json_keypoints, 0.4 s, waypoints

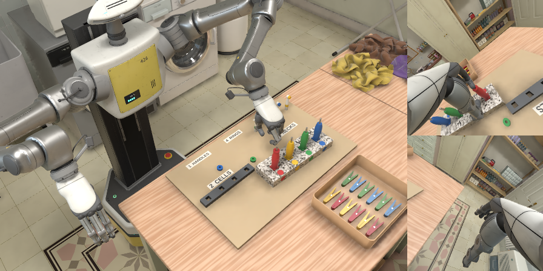R 553 -454 249, 0 0 -100, 98 -17 0, 104, tips 9 -10 133, 25 112 135, 7 113 135, -11 113 131. L 657 118 164, 4 -1 -100, -99 16 -4, 18, tips 16 -27 122, 17 -75 123, 7 -47 80, -11 -43 71. Base. Camera 1128 -572 1076, -51 45 -73, 70 71 -6
{"right": {"points": [553.3, -453.9, 369.2, 492.2, -442.8, 249.4, 614.0, -464.3, 249.1], "thumb": [8.8, -10.0, 133.1], "index": [24.9, 112.3, 134.9], "middle": [6.5, 112.7, 135.3], "ring": [-11.4, 113.1, 131.3]}, "left": {"points": [651.7, 119.1, 283.5, 638.1, 120.9, 162.7, 675.4, 114.8, 164.4], "thumb": [15.8, -26.8, 122.2], "index": [17.3, -75.1, 123.4], "middle": [6.7, -46.8, 79.8], "ring": [-10.6, -43.4, 70.9]}, "base": [0.0, 0.0, 0.000]}

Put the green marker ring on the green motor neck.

{"right": {"points": [553.3, -454.6, 368.9, 492.1, -443.4, 249.1, 614.0, -464.9, 248.8]}, "left": {"points": [620.4, 113.6, 228.7, 608.9, 107.6, 107.9, 642.3, 125.7, 109.8], "thumb": [15.4, -26.6, 122.2], "index": [17.3, -75.0, 123.3], "middle": [6.7, -46.9, 80.0], "ring": [-10.6, -43.4, 70.1]}, "base": [-0.1, 0.0, 0.000]}
